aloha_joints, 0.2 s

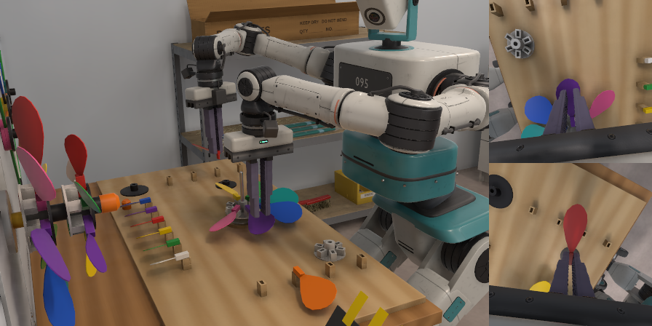R joints 116 56 -106 109 -72 90 -54, 423 -254 109, -1 5 -100, -97 -26 -1, 8. L joints 96 30 -86 96 -84 95 -24, 465 107 83, 0 -2 -100, 100 -2 0, 13. Torso joints 211. Base. Camera 884 1029 533, -37 -87 -33, -91 40 -4
[1.677, 0.518, -1.503, 1.670, -1.461, 1.661, -0.427, 0.10, 2.030, 0.979, -1.845, 1.904, -1.263, 1.562, -0.942, 0.06, 0.211, 0.000, 0.000, 0.000]

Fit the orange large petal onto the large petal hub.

[1.665, 0.686, -1.491, 1.714, -1.466, 1.672, -0.551, 0.17, 1.972, 0.790, -1.790, 1.824, -1.252, 1.549, -1.132, 0.06, 0.211, 0.000, 0.000, 0.000]
